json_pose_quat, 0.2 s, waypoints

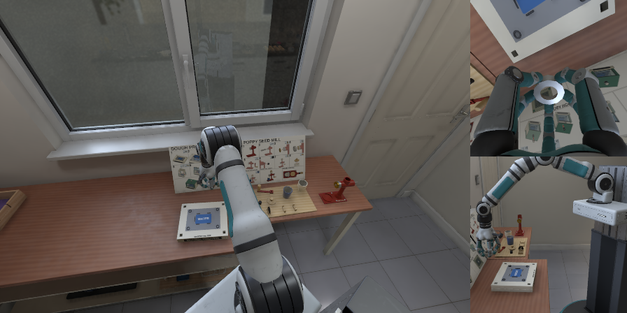R 661 -216 877, -2 -2 -100, 92 -40 -1, 45, tips 0 -30 146, 28 -9 146, 19 25 146, -18 25 146, -29 -9 145. Base. Camera 10 133 1731, 58 -47 -67, -63 -78 0
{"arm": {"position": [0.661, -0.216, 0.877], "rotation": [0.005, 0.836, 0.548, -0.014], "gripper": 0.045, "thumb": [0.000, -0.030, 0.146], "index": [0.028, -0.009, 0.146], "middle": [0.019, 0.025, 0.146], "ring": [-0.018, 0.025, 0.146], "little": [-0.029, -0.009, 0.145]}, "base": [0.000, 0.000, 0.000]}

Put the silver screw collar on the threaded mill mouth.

{"arm": {"position": [0.636, -0.247, 0.887], "rotation": [0.007, 0.778, 0.625, -0.059], "gripper": 0.030, "thumb": [0.000, -0.002, 0.131], "index": [-0.011, 0.002, 0.119], "middle": [-0.007, -0.007, 0.120], "ring": [0.008, -0.004, 0.122], "little": [0.007, 0.001, 0.121]}, "base": [0.001, 0.000, 0.000]}
